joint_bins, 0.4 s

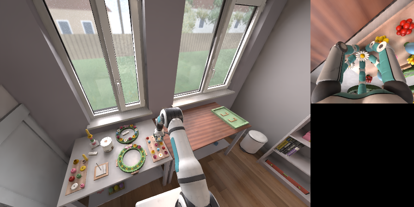R joints 5 63 79 0 37 -99, 668 -52 41, 0 0 -100, -7 100 0, 37, tips 0 -26 147, 26 -8 146, 16 22 146, -15 21 147, -24 -8 146. Torso joints 702. Camera 29 163 965, 79 -22 -58, -26 -96 0

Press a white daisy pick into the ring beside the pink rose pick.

128 126 129 128 129 128 30 128 132 126 123 129 126 126 125 126 131 124 125 133 130 126 128
